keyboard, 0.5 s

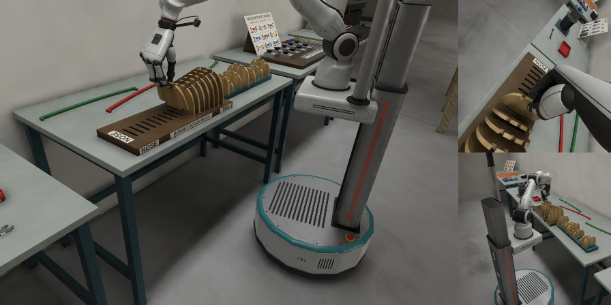R -217 406 1192, 13 96 26, -54 29 -79, 3, tips 21 55 176, 34 79 178, 9 79 178, -14 60 79, -31 60 72. Base. Camera 1381, 3 51 86, 100 -6 0

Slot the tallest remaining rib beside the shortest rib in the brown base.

> a3 f14 s6 i5 l2 x3
